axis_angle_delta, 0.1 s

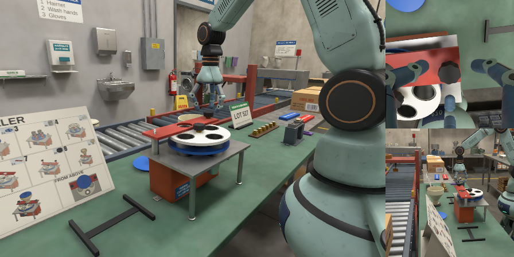R 399 -210 258, -1 0 -100, -79 -61 0, 68, tips 0 -42 146, 37 21 146, -36 21 147. Base. Camera 101 548 426, 41 -86 -30, -90 -44 2

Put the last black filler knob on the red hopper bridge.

position: 0.5 -2.2 2.2; rotation: -0.16 -0.02 0.99 3.1; gripper: 6.9; thumb: 0.0 0.0 0.0; index: 0.0 0.0 0.0; middle: 0.0 0.0 0.0
base: 0.0 0.0 0.0
